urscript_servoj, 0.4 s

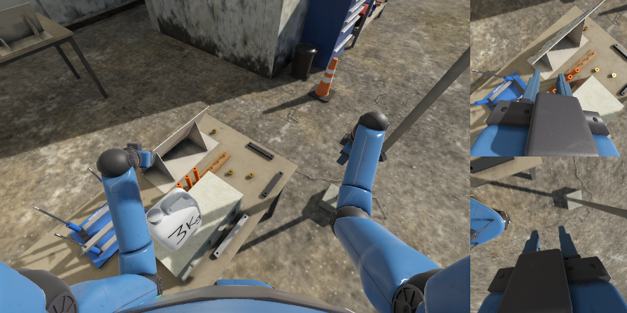R joints 23 30 81 -1 -102 -70, 593 -434 292, 14 -7 -99, 72 -68 14, 40. L joints 14 3 128 3 -90 -15, 536 318 380, 65 11 -75, 2 -99 -13, 34. Torso joints 784. Base. Head 0 54. Camera 103 0 980, 58 0 -81, 0 -100 0
servoj([0.3991, 0.5269, 1.4115, -0.0100, -1.7871, -1.2186]) # right
rq_move(145) # right
servoj([0.2411, 0.0569, 2.2310, 0.0442, -1.5710, -0.2557]) # left
rq_move(162) # left
set_torso([0.784])
set_base([0.000, 0.000, 0.0000])
set_head([0.0009, 0.9481])

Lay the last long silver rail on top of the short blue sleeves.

servoj([-0.0216, 0.0754, 2.3298, -0.0671, -1.7945, -0.1440]) # left
set_base([0.000, 0.000, 0.0001])
